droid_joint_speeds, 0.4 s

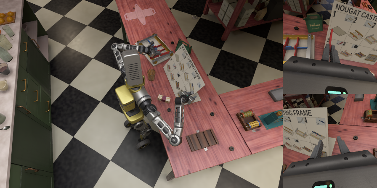R joints 68 83 -40 138 -111 68 46, 436 -266 1216, 83 18 -53, 21 -98 0, 46. L joints 93 86 -68 138 -110 64 46, 435 268 1213, 83 -18 -53, -21 -98 0, 5. Torso joints 471. Base. Camera -246 -735 2547, 20 45 -87, 88 -47 -3

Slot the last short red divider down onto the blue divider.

[0.00, 0.00, 0.00, 0.00, 0.00, 0.00, -0.01, 0.58, 0.00, -0.02, 0.00, -0.01, -0.01, 0.01, 0.01, 1.00, 0.000, 0.035, 0.000, 0.123]
